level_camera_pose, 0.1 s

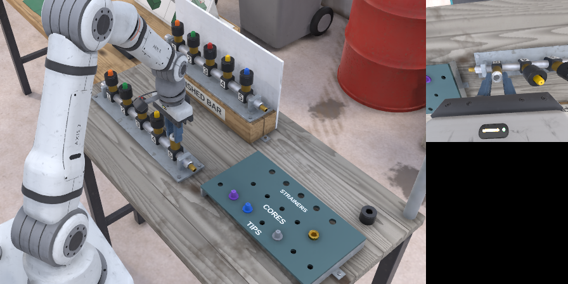R -108 946 1000, -1 100 0, -63 0 77, 23. Base. Camera 1048, 0 70 72, 100 1 0
R473737500499600500437500577023 B500500500

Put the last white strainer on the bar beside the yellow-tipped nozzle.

R473737500499600500437500578000
